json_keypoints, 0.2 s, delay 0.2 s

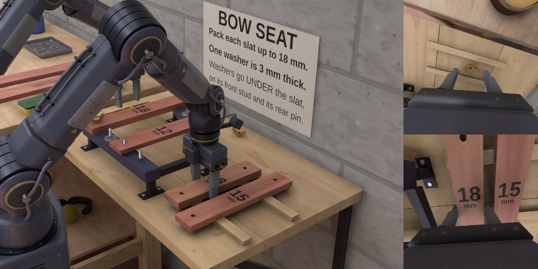R 486 -201 29, 0 0 -100, 5 -100 0, 57. L 559 326 47, 0 0 -100, 97 24 0, 61. Base. Camera -152 -1135 735, 50 74 -45, 83 -56 -1
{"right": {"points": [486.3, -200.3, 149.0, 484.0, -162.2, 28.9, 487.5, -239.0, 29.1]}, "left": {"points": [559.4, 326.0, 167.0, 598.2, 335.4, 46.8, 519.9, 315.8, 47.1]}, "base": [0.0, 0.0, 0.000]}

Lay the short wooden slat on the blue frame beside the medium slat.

{"right": {"points": [483.3, -187.9, 211.2, 481.6, -154.7, 91.1, 484.6, -221.5, 91.2]}, "left": {"points": [559.2, 326.1, 167.2, 598.0, 335.4, 47.1, 519.7, 315.8, 47.3]}, "base": [0.1, 0.1, 0.000]}
